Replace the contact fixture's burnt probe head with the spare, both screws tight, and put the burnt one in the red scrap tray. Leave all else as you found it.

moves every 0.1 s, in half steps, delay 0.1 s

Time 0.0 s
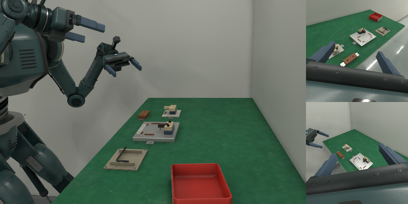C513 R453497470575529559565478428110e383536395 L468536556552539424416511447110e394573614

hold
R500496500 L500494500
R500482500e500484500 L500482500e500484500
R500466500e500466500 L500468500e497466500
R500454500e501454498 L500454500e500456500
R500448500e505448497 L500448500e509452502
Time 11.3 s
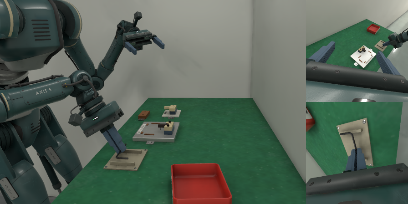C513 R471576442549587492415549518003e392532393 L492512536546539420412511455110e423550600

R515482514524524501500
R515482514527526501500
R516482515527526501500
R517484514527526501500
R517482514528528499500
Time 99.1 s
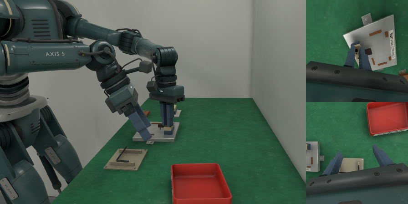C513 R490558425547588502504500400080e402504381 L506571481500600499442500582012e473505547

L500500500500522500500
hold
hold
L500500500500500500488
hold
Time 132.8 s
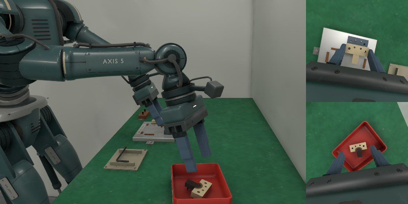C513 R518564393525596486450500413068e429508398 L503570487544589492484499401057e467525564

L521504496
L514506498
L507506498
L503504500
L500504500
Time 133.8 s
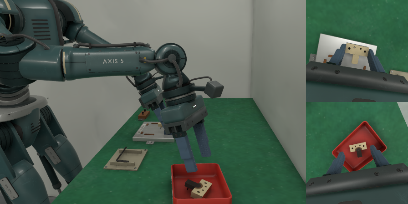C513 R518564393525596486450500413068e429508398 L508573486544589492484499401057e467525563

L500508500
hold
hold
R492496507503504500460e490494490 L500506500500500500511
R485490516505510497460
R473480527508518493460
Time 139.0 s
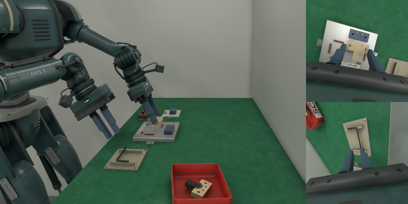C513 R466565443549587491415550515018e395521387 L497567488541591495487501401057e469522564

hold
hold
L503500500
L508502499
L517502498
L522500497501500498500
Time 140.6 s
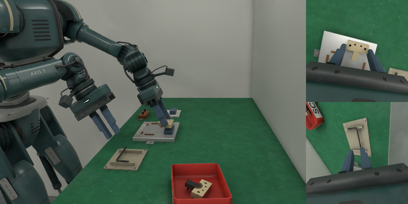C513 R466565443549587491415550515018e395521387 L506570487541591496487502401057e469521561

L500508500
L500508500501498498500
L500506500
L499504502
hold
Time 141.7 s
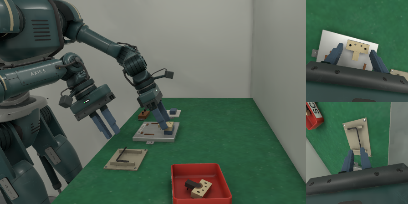C513 R466565443549587491415550515018e395521387 L506572487542591497488502401072e469522561

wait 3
L500498500
L497492500
L492482507500500503500
L485474516499496504500
L479470537498490509500
L473470567498484516500
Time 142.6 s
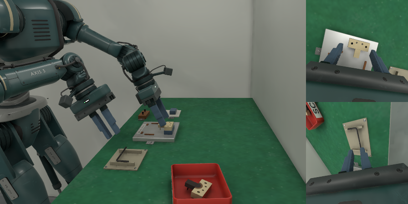C513 R466565443549587491415550515018e395521387 L504569488541591497489502401072e470521563

L467478591498480522460
L463488603499476524460
L459496608497474526460
L461502609497474526460
L461510609499474527466
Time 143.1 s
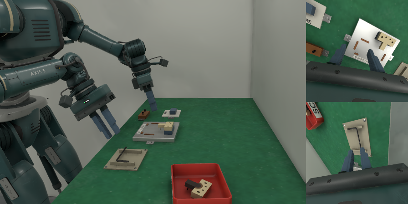C513 R466565443549587491415550515018e395521387 L494563511524597500508499400052e467521583

L460520606499474527500
L463526596499478524500
L469530582500480520500
L480528555499486514500
L489524527
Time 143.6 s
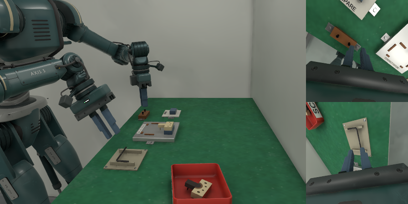C513 R466565443549587491415550515018e395521387 L484569539501600501531501405018e455522608

L495518509500498503500
L498512503
hold
hold
L501500498
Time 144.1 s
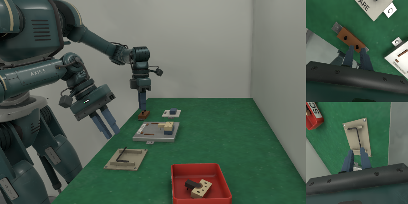C513 R466565443549587491415550515018e395521387 L483572541499600501532501405018e453522609

hold
hold
hold
L500506500500500500494
L500512500
L497516500
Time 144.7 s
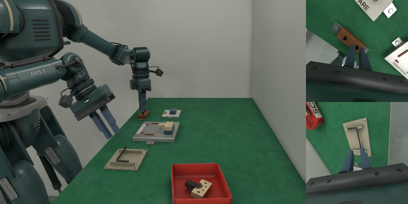C513 R466565443549587491415550515018e395521387 L483573541499600501532501405012e453522608

L500516500
L500512500
L500508500
hold
hold
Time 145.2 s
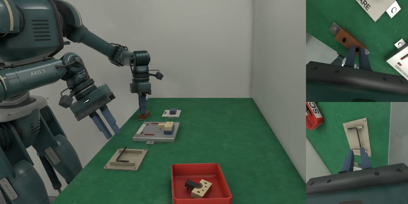C513 R466565443549587491415550515018e395521387 L483576541499600501532501405012e453523608

L500500500500500500488
hold
hold
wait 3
L500496500
L500492500
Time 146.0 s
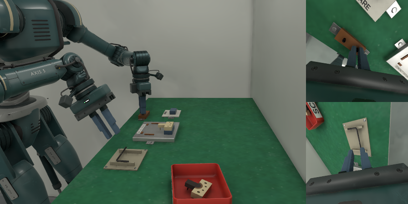C513 R466565443549587491415550515018e395521387 L483576541499600501532501405007e453523608

L500484500
L500478497500498500500
L505472487500494500500
L512468471500486500500
L521466450500474500500
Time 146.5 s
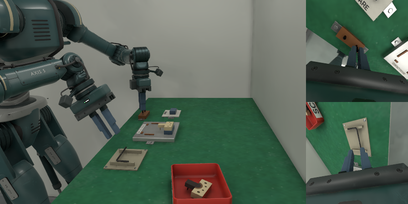C513 R466565443549587491415550515018e395521387 L483571540499600501534501406007e454522607

L527466433501466498500
L529468424500464497500e541498425
L529472421500462497500e544480428
L530478422498462499500e539480427
L530484422498462499500
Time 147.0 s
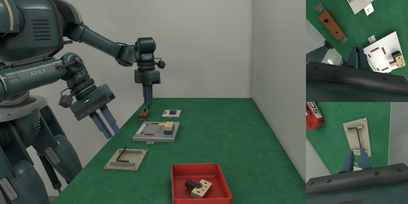C513 R466565443549587491415550515018e395521387 L490563523500600501561501421007e464521590

L530488422498462499500
L530488422500462497500
L530492422500462497500
L530498422500462497500
L530504422498462499500
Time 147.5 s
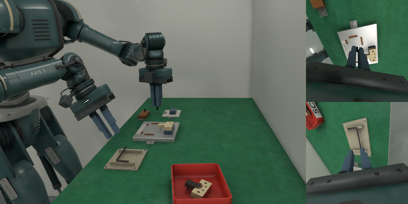C513 R466565443549587491415550515018e395521387 L499559499500600501587500450007e471519564

L531508425498462499500
L526512434500468497500
L521514448500474497500
L513516467498484499500
L507516485
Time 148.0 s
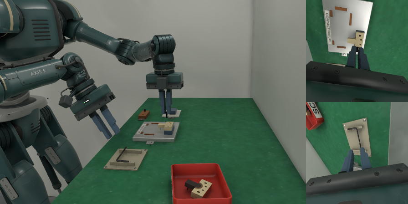C513 R466565443549587491415550515018e395521387 L506562483501600501597499477007e470516547

L502512497
L500508500500500500500
hold
L500502500
hold
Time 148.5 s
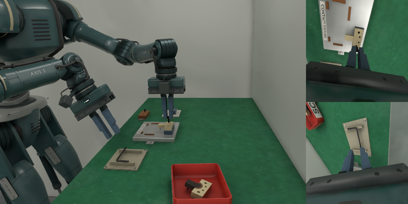C513 R466565443549587491415550515018e395521387 L507565481501600501598499479007e469516545

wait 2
L500502500
L497506500
L496510499
L497512498
L498510499
L500508500
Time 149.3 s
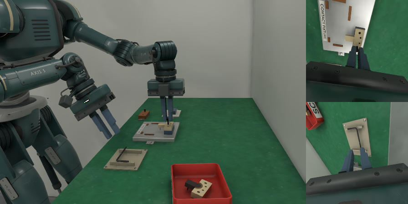C513 R466565443549587491415550515018e395521387 L506567481501600501598499479007e468517545

L500510500
L500512500
L500512500
L500510500
L500508500
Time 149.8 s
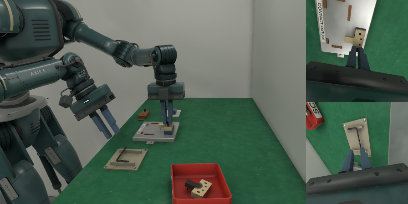C513 R466565443549587491415550515018e395521387 L506570481501600501598499480007e468518545

hold
L498502499
hold
hold
hold
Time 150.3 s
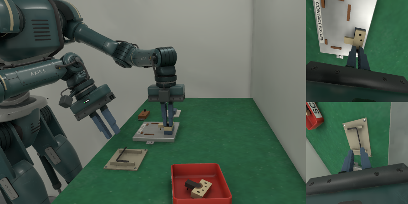C513 R466565443549587491415550515018e395521387 L506571481501600501598499480007e468518545

L498500499502546501500
L498500499502590501500
L498500499502608501500
L498500499502610501500
L497500500502612501500
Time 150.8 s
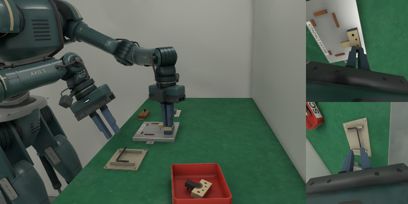C513 R466565443549587491415550515018e395521387 L507571481501600500567500426007e469515545

L497500500503612500500
R500500500 L497500500504612501500
L497500500504612501500
L497500500503612502500e503492500
L496500502503612502500
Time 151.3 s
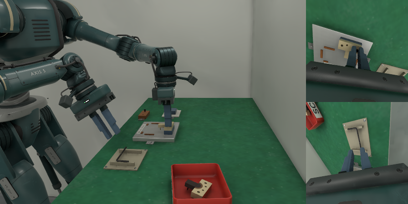C513 R466565443549587491415550515018e395521387 L507571481502600500472501404007e471512546

L496500502503610502500
L498500503504610501500
L498500503504612501500
L498500503504612501500
L498500503503612502500
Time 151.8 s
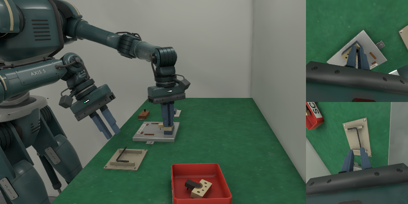C513 R466565443549587491415550515018e395521387 L507571480501600500407501464007e472509546

L499500504503610502500
L500500503504612501500
L500500503504610501500e501496496
L500500503504610501500
L500500503502608501500
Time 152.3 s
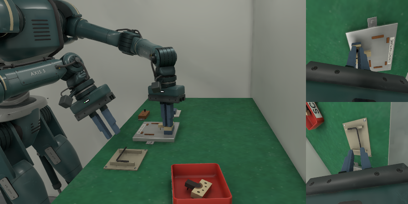C513 R466565443549587491415550515018e395521387 L506571480501600501428500570007e473506546

L500500503502610501500
L500500503504610501500
L502500501504610501500
L502500501503610500500
L502500501502610501500
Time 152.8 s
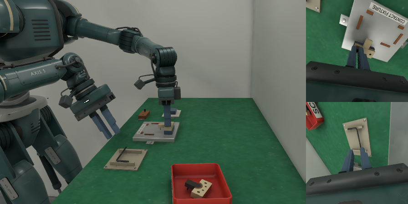C513 R466565443549587491415550515018e395521387 L506571481501600501512499599007e473504546

L502500501503602500500
L502500501503564500500
L500500500502522501500
L500500500500504500500
hold
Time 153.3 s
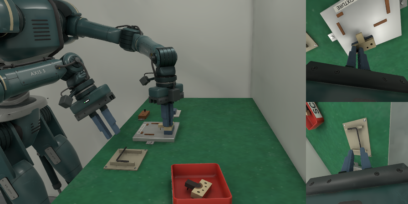C513 R466565443549587491415550515018e395521387 L506571481500600501573499569007e474503546

hold
L500500500500500500510
L500500500500500500505
L500500500500492500500
L500500500500454500500
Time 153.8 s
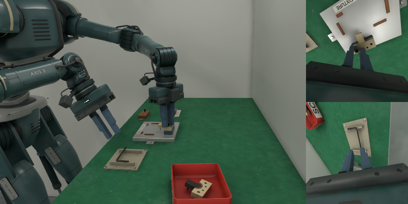C513 R466565443549587491415550515018e395521387 L506571481501600500573499568013e474503546

L500500500498416499500e497514500
L500500500498396499500
L500500500498392499500
L500500500498392499500
L500500500498392499500
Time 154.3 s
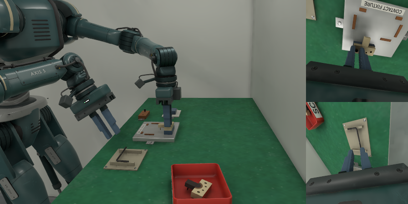C513 R466565443549587491415550515018e395521387 L506571481501600501510499600012e473505546

L500500500498392499500
L500500500497392498500
L500500500497392498500
L500500500497392500500
L500500500497392500500
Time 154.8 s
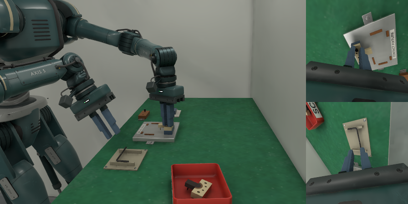C513 R466565443549587491415550515018e395521387 L506571481501600501415501553012e473507546

L500500500498394499500
L500500500498392499500
L500500500498392499500
L500500500498392499500
L498500499498392499500
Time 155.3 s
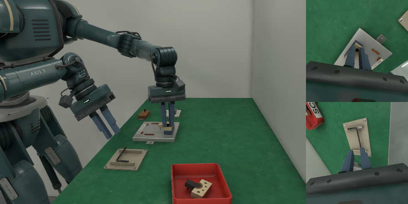C513 R466565443549587491415550515018e395521387 L506571481501600501406501467012e472509546

L500500500497392498500
L500500500497392498500
L500500500497392500500e491518498
L498500499497392500500
L500500500498392499500
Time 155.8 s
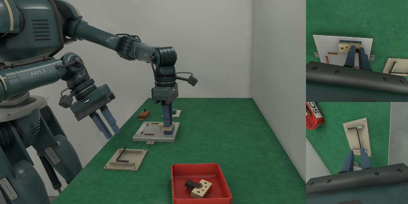C513 R466565443549587491415550515018e395521387 L506571481501600500488500401012e470513546

L500500500498392499500
L500500500498392499500
L500500500497392500500
L500500500497392500500
L500500500498394499500
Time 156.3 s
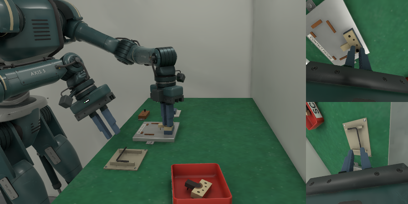C513 R466565443549587491415550515018e395521387 L506571481501600500571500429012e469516545

L500500500498394499500
L500500500498400499500
L500500500498436499500
L500500500
hold
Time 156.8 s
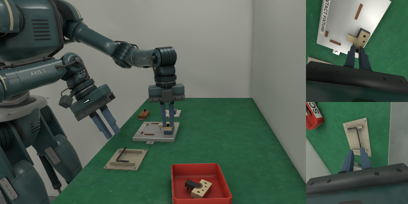C513 R466565443549587491415550515018e395521387 L506571481501600501600499508012e467519544

hold
hold
L498500499500500500488
hold
hold
hold
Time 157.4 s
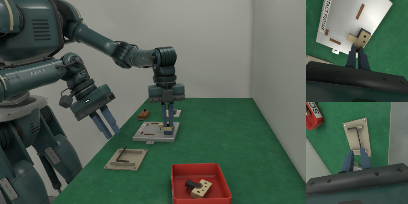C513 R466565443549587491415550515018e395521387 L506571481501600501600498510007e467519544

L498500499499508502500
L498500499502546501500
L498500499502586501500
L498500499502604501500
L498500499502610501500
